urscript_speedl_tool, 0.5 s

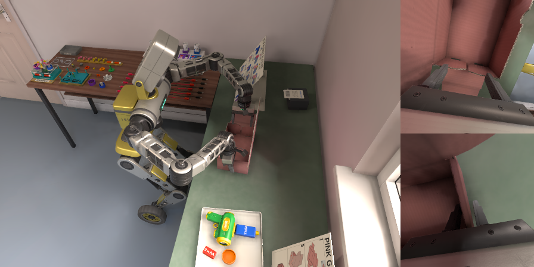R 108 1152 787, 19 98 -11, -26 -6 -96, 27. L 175 1086 1031, -3 99 -12, -97 0 26, 86. Base. Camera 1942, -4 75 66, 100 5 0

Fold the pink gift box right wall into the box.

speedl(in_tool([-0.007, -0.001, 0.032, 0.00, -0.01, 0.00]), a=5) # right
rq_move(204) # right
speedl(in_tool([0.000, 0.000, 0.000, 0.00, 0.00, 0.00]), a=5) # left
rq_move(55) # left
set_base([0.000, 0.000, -0.002])
